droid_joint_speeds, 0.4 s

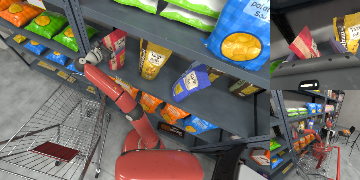R joints -31 27 9 44 -94 97 -108, 604 112 1078, 52 -86 -4, -86 -52 0, 95. Torso joints 189. Camera 43 245 1594, 42 -24 -87, -33 -94 10

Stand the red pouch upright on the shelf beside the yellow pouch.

[0.00, 0.01, 0.00, -0.01, 0.00, 0.00, -0.01, 0.04, 0.000]
